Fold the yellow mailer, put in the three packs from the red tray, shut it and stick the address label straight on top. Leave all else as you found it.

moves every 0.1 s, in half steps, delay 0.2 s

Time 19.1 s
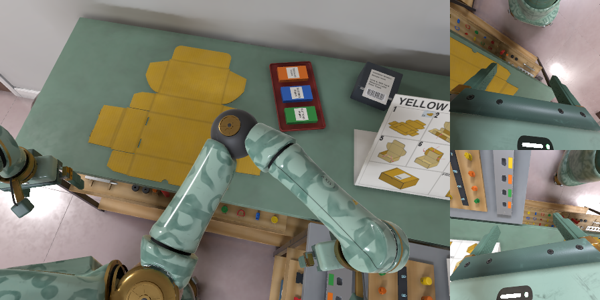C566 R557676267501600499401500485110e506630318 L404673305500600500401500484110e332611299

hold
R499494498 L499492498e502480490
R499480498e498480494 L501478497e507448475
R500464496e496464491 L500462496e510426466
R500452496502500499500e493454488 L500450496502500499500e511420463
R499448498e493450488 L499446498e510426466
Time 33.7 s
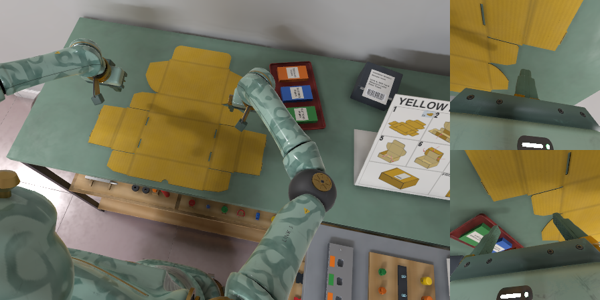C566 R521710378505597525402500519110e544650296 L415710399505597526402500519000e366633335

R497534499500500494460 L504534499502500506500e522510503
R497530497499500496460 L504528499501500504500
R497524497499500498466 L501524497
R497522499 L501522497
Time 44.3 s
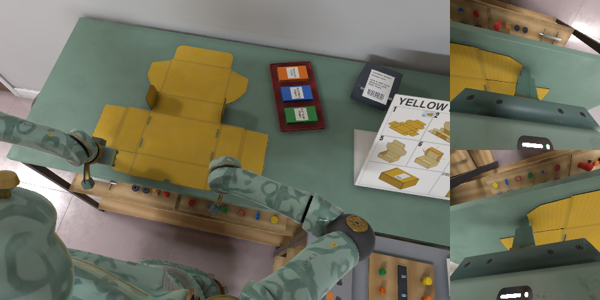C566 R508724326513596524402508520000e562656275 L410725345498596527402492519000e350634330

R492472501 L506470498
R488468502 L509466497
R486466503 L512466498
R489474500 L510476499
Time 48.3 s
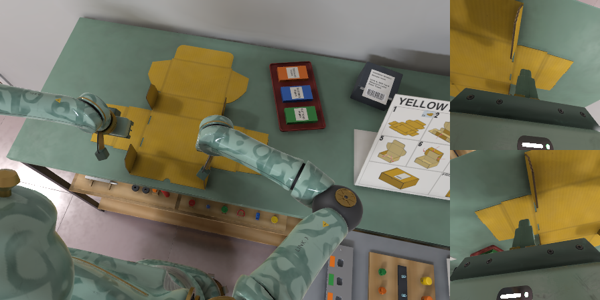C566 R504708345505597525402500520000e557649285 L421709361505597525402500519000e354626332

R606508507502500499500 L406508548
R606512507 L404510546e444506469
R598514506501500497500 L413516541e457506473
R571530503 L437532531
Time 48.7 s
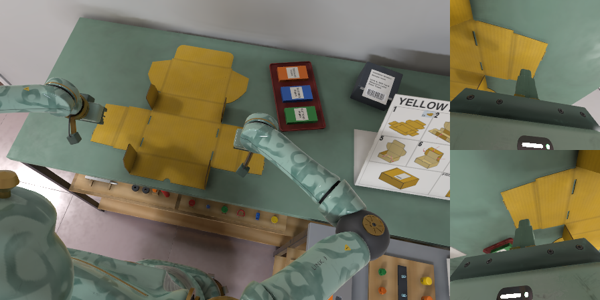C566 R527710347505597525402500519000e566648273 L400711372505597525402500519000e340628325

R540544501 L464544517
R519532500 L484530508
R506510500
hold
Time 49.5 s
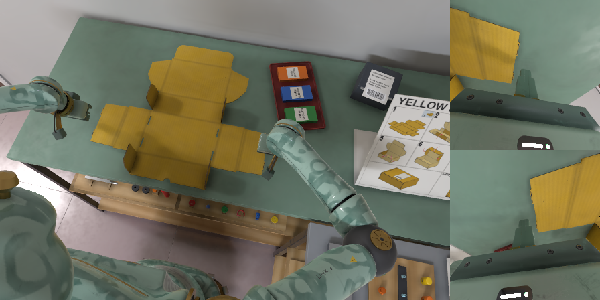C566 R538717347505597525402500520000e568650269 L390718377505597525402500519000e337632323

L501498497
hold
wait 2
R499518503499500492500 L503520503503500508500
R498536505497500486500 L504538505503500514500
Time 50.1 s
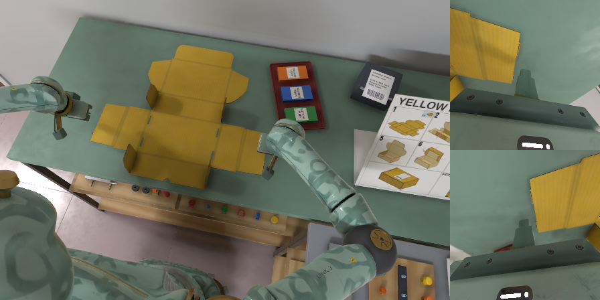C566 R538717347505597525402500520000e568650269 L391718376505597525402500519000e337632323

R498536505 L504536505
R494526502 L504526501501500504500
R479514501 L519512493
R463506504 L537506489
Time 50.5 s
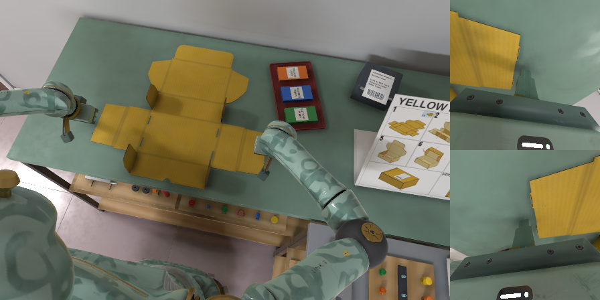C566 R538724349511596524402507520000e565654273 L391725378499596526402493519000e342635326

R468506507500500500500 L532506493
L518506498
hold
hold
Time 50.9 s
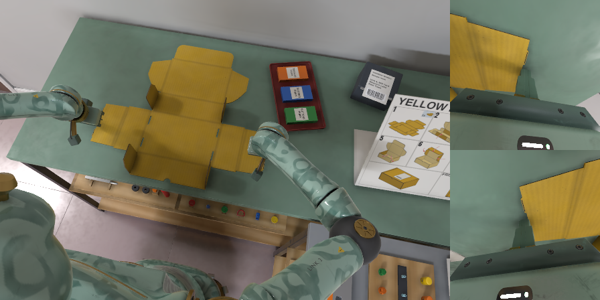C566 R534724349514596524402509520000e563654275 L395725376497596527402491519000e345636327

R491502503 L510504499
R492498503 L506500500
R492490503 L506490500
R492480503 L508480499
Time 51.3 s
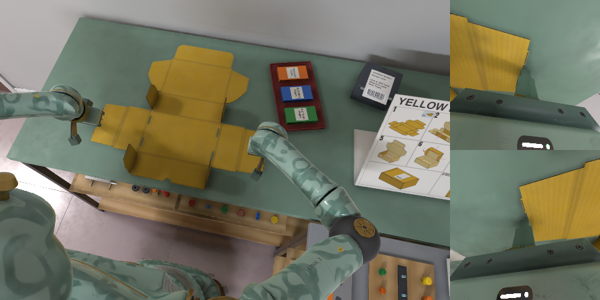C566 R534724349514596524402509520000e563654275 L395725376497596527402491519000e345636327

R490470501501500508500 L509470497499502492500
R488464502502500512500 L511466496498502488500
R484462503503498516500 L513464495497500484500
R482464504504498518500 L516464497496500482500e481482490
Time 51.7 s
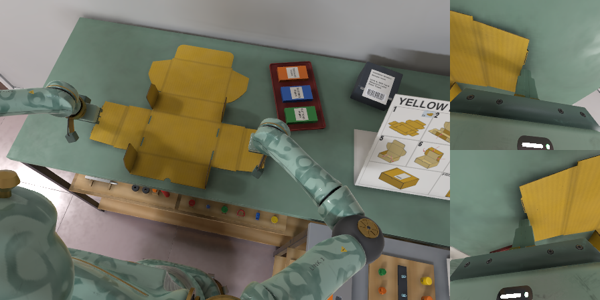C566 R534719349510596524402505520000e564652274 L396720377500596526402495520000e342633326

R478466504505500520500 L522464496497500480500
R474464505505500521500 L528466495497500480500
R468466505504500518500 L532468493496500482500
R464472506502500512500 L535472492498500488500
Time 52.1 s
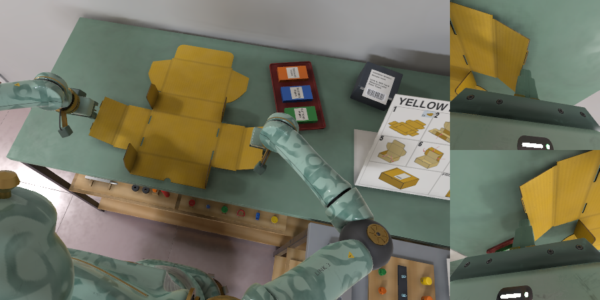C566 R530711350498596527402492520000e567650271 L399712376512596524402508519000e339630324

R460476508501500504500 L537476491499500496500
R460480508499500496500e487488528 L537480491501502504500
R462488507497500491500e482488534 L537486491503500509500
R466492506499500490500 L532492493501500510500
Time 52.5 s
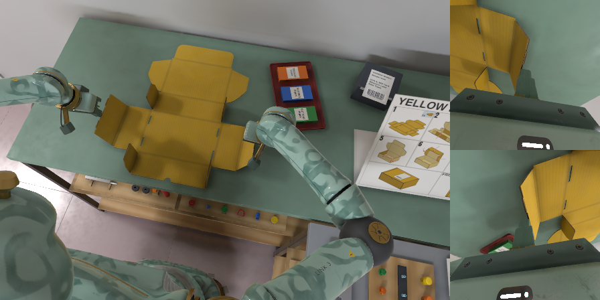C566 R523706351496596528403490520000e565648275 L406707374515596524402510520000e341628325

R478496504 L521496495500500506500
R496500499499500498500 L504500499501500504500
R525510493498500494500 L473510503502502506500
R547514488497496491500 L451514506501504510500
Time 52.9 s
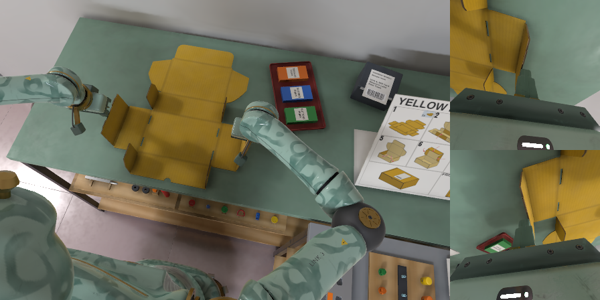C566 R519705352501596527402495520000e563647279 L410706374509596525402505519000e346626328

R531496485495484493500 L463494492499514509500
R500472487496472499500 L491468474496528506500
R477468495499466503500 L506466468496532506500
R465478502499464504500 L513478470493534505500
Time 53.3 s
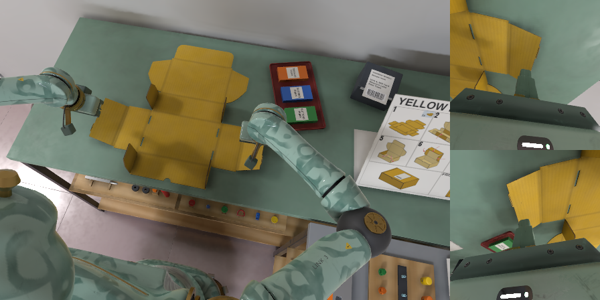C566 R525705350503597524401500512000e565646276 L403706373506597524404499527000e342626326

R456488507499464504500 L518490473493534505500
R451492513501466504500 L520496474495534504500
R448494514504466505500 L522498473494534502500
R447496512504466505500 L522498473492534503500e511498507
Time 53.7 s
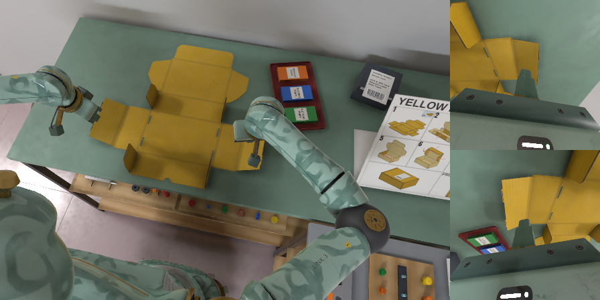C566 R515701351493597523402497482000e563646279 L407701366508598518416497554000e342624325

R445496513504466505500 L522500473492534503500e513498508
R448496514504466505500 L521502476494534502500e513498506
R448494514502464506500 L521500476494534502500
R447494512501464504500 L522500473494534502500
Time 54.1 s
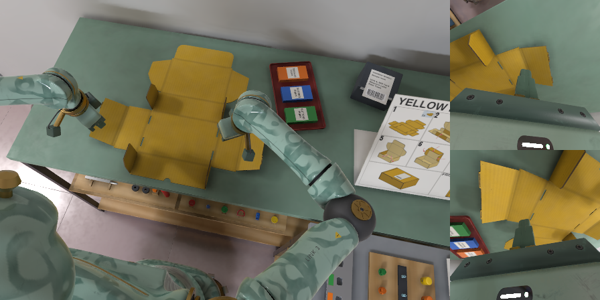C566 R504700354483596522410494456000e558648284 L412702360510599510433499574000e344624327

R447498512503466503500 L520502474494534502500
R447498512504466505500 L521500476494534502500
R443502514505466507500 L523498475494534502500
R440508515506466506500 L522500473494534502500
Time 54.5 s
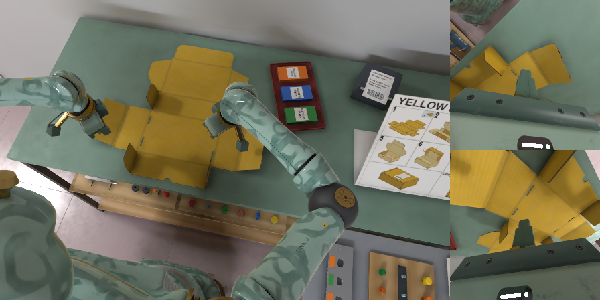C566 R492699357475595517426492434000e552650290 L417702355510599503454502589000e347624329

R434520517508466506500 L520502474495534504500
R430528518511468507500 L521500476494534502500
R426532519511470507500 L521500476494534502500
R424534520511468507500 L520500474494534502500
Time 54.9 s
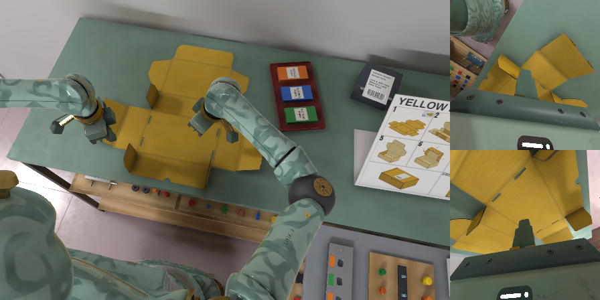C566 R477703361466593514446493416000e542655296 L422702349508600497479505598000e352625331

R424536518512468509500 L519500474494534502500
R426536519512470509500 L519500474492534503500
R434532517511472507500 L520500474493534505500
R443528514511476507500 L519500476495530504500
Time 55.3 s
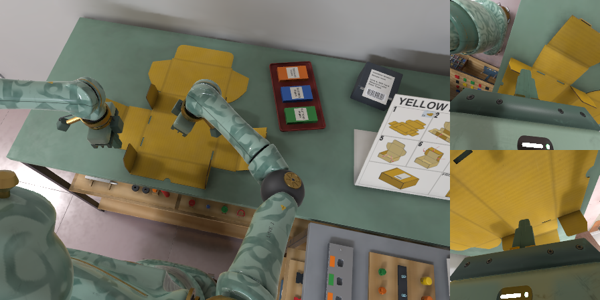C566 R461711365458590511469497405000e528661301 L426702344504599490505510599000e357626333

R467516509506486504500 L512498485498518501500
hold
hold
L500500500500500500500
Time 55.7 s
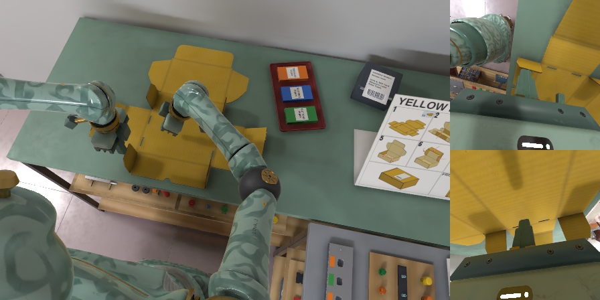C566 R453715368454588509481499402000e520664302 L429702341501599488520512597000e360627334

hold
R499500498
hold
R500498500502500499540 L501498497500500500540
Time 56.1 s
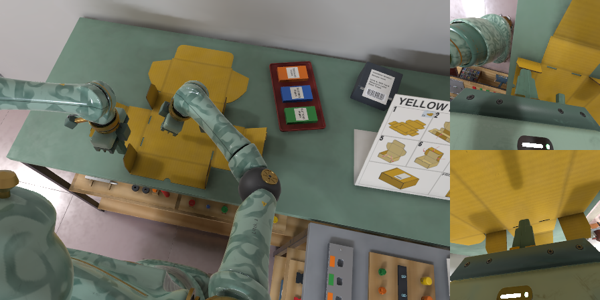C566 R453715368454588509480500402000e520664302 L429702341501599488520512597000e360627334

R500498500502500499540 L501498497500500500540
R502500499500500500540 L499500498500500500540
R501500497500500500540 L500500500500500500540
L500500500500500500540
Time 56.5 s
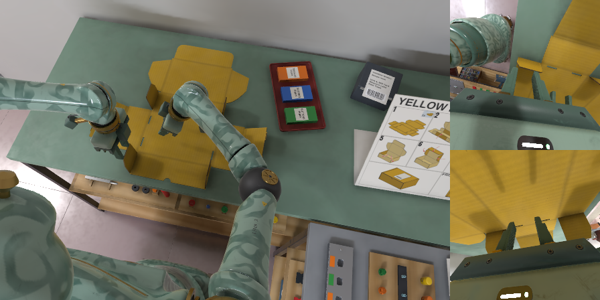C566 R453715368454588510480500402054e520664302 L429702341501599488520512597040e361627334

L499498498500500500521
hold
hold
R501510502 L501520502
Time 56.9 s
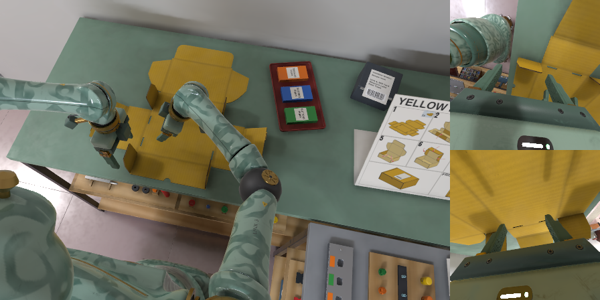C566 R453715367454588510480500402080e520664302 L429702341501599487520512597090e360627334

R501532504500502500500 L502554506
R501542504 L502572506
R501532502 L503568501
R500522500 L503546501
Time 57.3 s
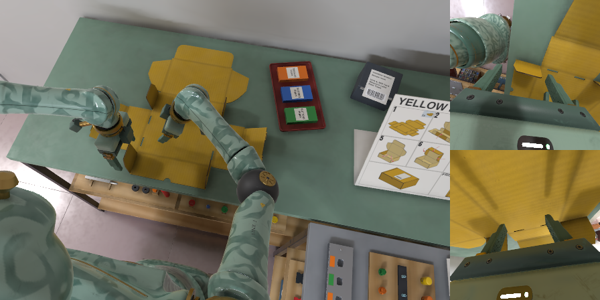C566 R453721368454588510480500402080e518666302 L429712342501599487520512597090e362633334

R499520498 L503522509
R501522497 L502508518500500500500
L502502518497502499500
L504494518496500499500
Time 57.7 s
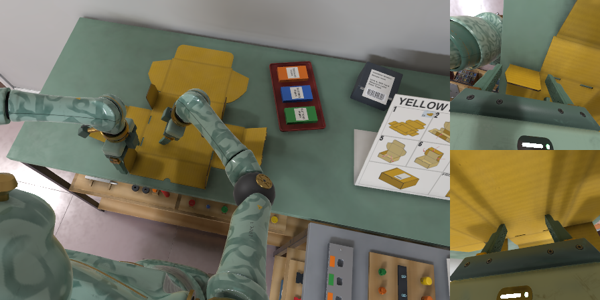C566 R453723368453588511480501402080e517667301 L430719344501599487520512597090e364638334

L504486518492500503500
L505484521492500503500
L506484523492500503500
L505482526494500502500
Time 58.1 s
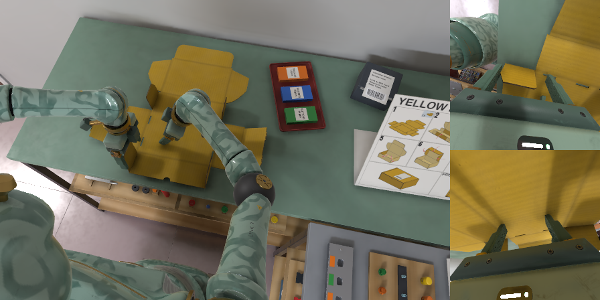C566 R453723368453588511480501402080e517667301 L430716346500598481520518596091e367638335

L506480530
L508478535504500499500
L509478539509500497500
L508482542512498498500
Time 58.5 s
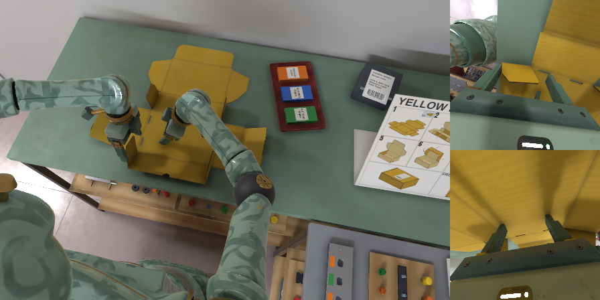C566 R453723368453588511480501402080e517667301 L432712351499598478521521595091e370636336

L506486542514498497500
L509490544516498497500e503486501
L509494544518500496500
L508498542518500498500
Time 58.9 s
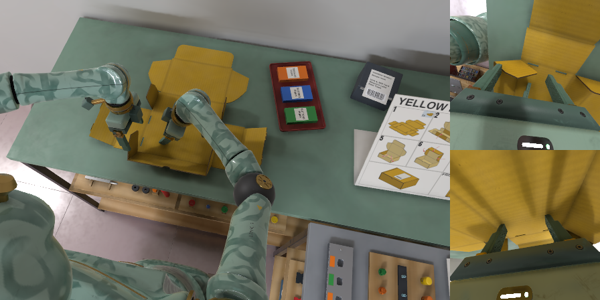C566 R453723368453588511479501402080e517667301 L433708358501599485520515597091e371634336

L506502540516498498500
L506508536514498497500
L507514532511500496500
R499496498 L505516521
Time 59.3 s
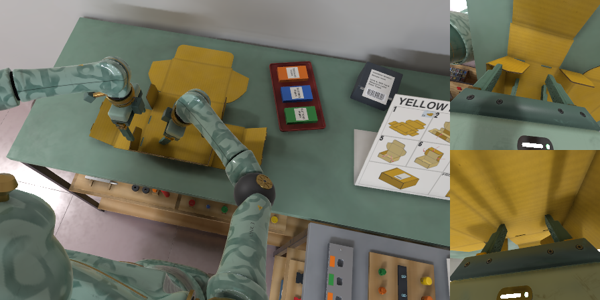C566 R453723368453588511479501402080e517668301 L435707366503600496520503598090e372633336

R499452498 L501514510504500501500
R497406499e529456515
R498388494e531446517 L499510498
R488410470499498504500e534466505
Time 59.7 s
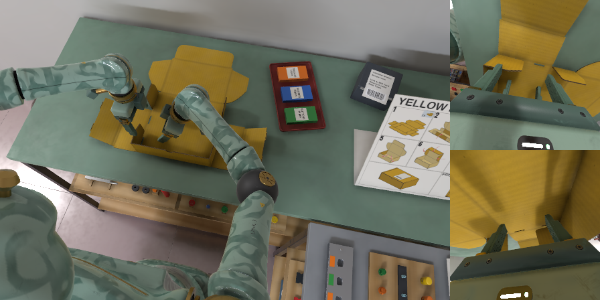C566 R453713368454588511479501402080e521663303 L436708369503600498520502598090e373634336

R470442438500498513500
R463478418501500515500
R462506416501500515500
R471532434502500512500
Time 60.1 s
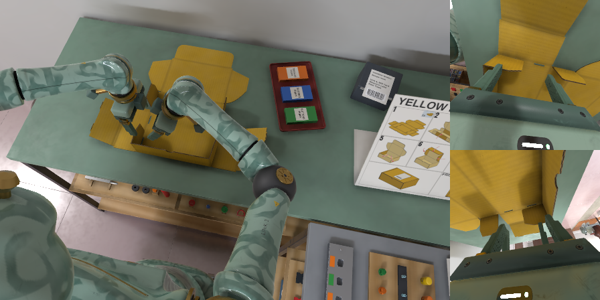C566 R448700357448585512479501402080e530661301 L436708369503600498520501598090e373634336

R487554469
R497550491
R499526498
R499504498
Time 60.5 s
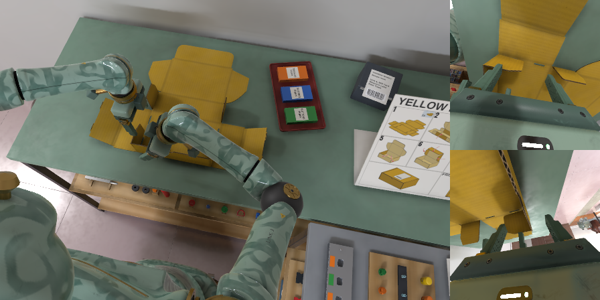C566 R444709348444582512479500402080e532669295 L436708369503600498520501598090e373634336

hold
R500500500
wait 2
R501500502
hold
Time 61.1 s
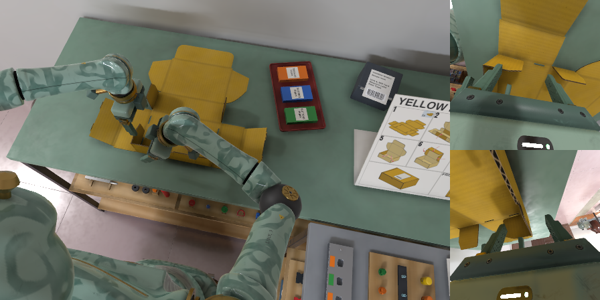C566 R444710348444582512479500402080e532669295 L436708369503600498520501598090e373634336

hold
hold
R500500500500500500460
R500500500500500500460
R500500500500500500460
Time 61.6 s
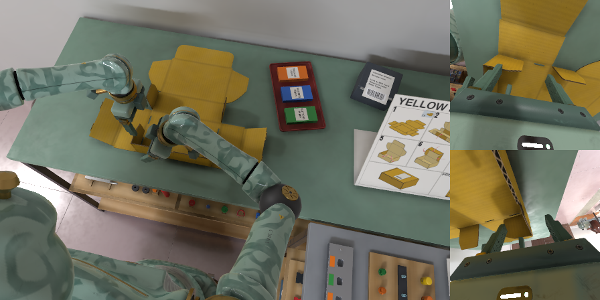C566 R444710348444582512479500402075e531669295 L436708369503600498520501598090e373634336

R500500500500500500460
R500500500500500500465
R501500504500500500500
hold
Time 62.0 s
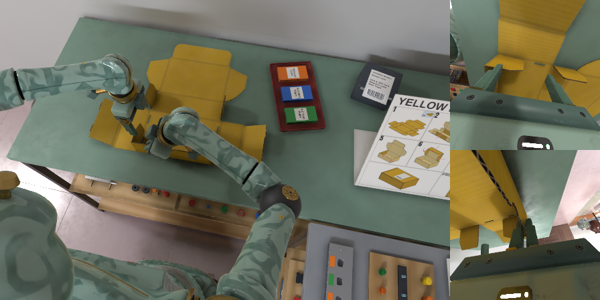C566 R444710348444582512480500402003e531669295 L436708370503600498520501598089e373634336

hold
R501504504 L501494508504500499500
R501508504 L506468534510500499500
R501510502 L511460568518498496500
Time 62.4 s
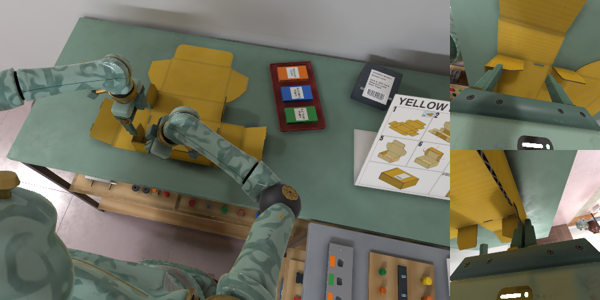C566 R444710348443582511481500402003e531669295 L436708370504600499520500598090e373634336

L518482593521498495500
L518504600524500496500
L515510592522500496500
L511506566518498496500
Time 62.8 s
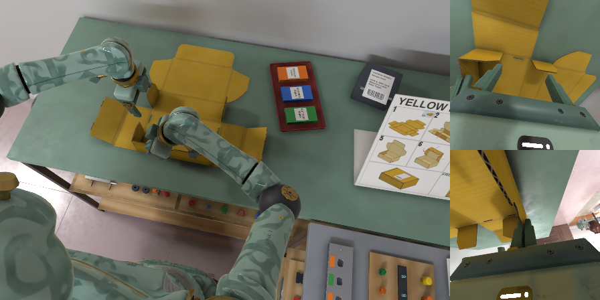C566 R444710348443582512480500402003e531669295 L439703389506599514520485597090e380634337

L504502530
L501500508
hold
hold
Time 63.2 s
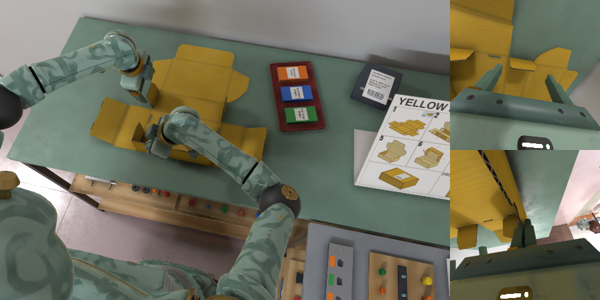C566 R444710348443582512480500402003e531669295 L440704397508597521519478596090e385637336

hold
hold
L501502502
hold
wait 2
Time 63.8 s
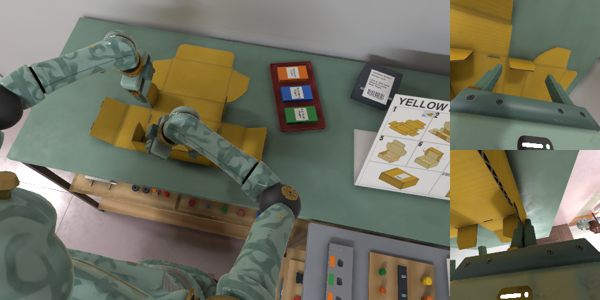C566 R444710348443582512480501402003e531669295 L440704397508597521518477596090e385637336

L502532506500502500500e514512497
L505564509
L505572507
L501564502
L498540494500500500500
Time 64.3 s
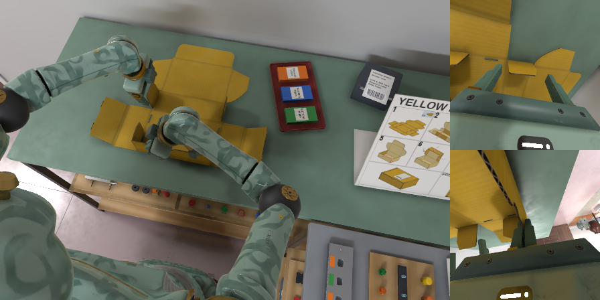C566 R444710348443582512480500402003e531669295 L441713398508597521519478596090e390643335

L497514486498500501500
L496500482
L497494484
L497488484
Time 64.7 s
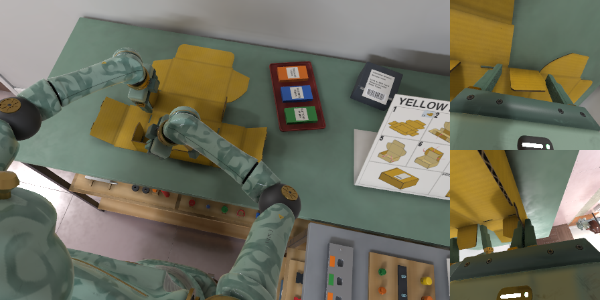C566 R444710348443582512480500402003e531669295 L441720397508598520520479596090e388645335

L497484480
L496482478496500499500
L496480476492502501500
L497478473490502501500
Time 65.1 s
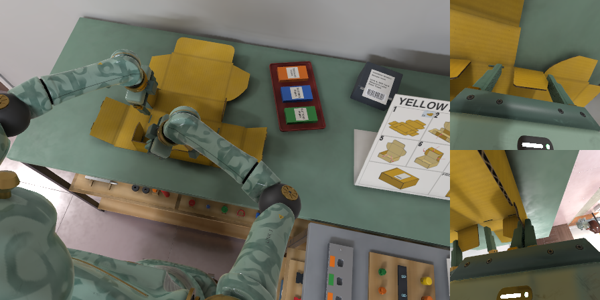C566 R444710348443582511481500402003e531669295 L440717394508598521519478596091e384642336

L498476469486502503500
L496476465482502504500
L495476461480500505500
L492484460479500505500e501482502
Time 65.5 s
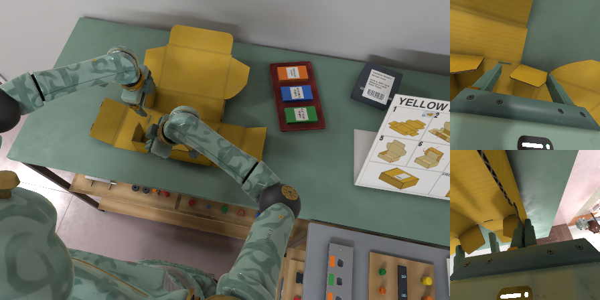C566 R444710348443582511481500402003e531669295 L439711389507599514520485597092e381639336

L492488458478502504500
L492496458484502503500
L492502458490502501500
L492508458492500503500
